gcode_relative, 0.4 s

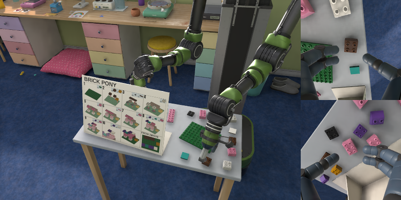R 394 -461 90, 2 1 -100, 63 78 2, 43, tips 0 -31 130, 12 29 131, -12 29 131. L 641 -78 50, 0 0 -100, 95 -30 0, 43, tips 0 31 129, 12 -29 130, -12 -29 131. Base. Camera 1244 -96 848, -72 -26 -65, -30 95 -5

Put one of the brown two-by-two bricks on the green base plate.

T1 G91 G1 X-12.9 Y-23.0 Z1.7 A-0.7 B0.1 C14.7 S43.1
T2 G91 G1 X0.2 Y0.0 Z0.4
